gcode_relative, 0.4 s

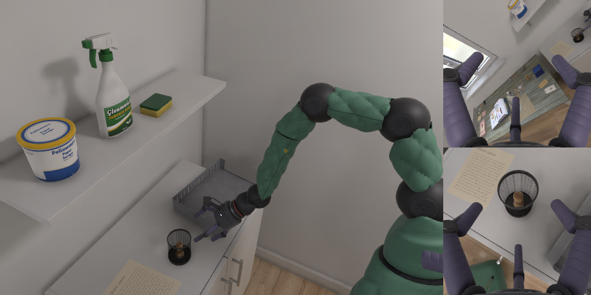R 470 -510 127, 71 -17 -68, 13 -92 36, 102. L 421 69 709, 61 -73 -30, -79 -55 -28, 102. Camera 666 166 987, -28 -76 -58, -95 31 6

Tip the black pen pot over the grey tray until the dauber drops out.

T1 G91 G1 X3.2 Y-0.7 Z-6.3 A-0.2 B0.2 C-0.1 S102.0
T2 G91 G1 X-0.4 Y0.1 Z0.1
